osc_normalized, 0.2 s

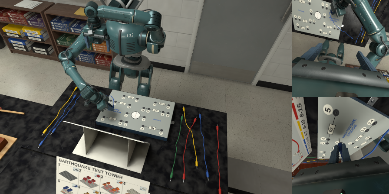R 485 46 920, -30 46 -83, -84 -54 0, 12. L 349 -48 1260, 0 0 -100, 0 -100 0, 110. Base. Camera 1206 442 1883, -66 -16 -73, -26 97 2

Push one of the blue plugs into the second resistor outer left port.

[0.108, 0.284, -0.009, 0.153, 0.087, -0.119, 0.99, 0.000, 0.000, 0.000, 0.000, 0.000, 0.000, -1.00, 0.000, 0.000, 0.000]
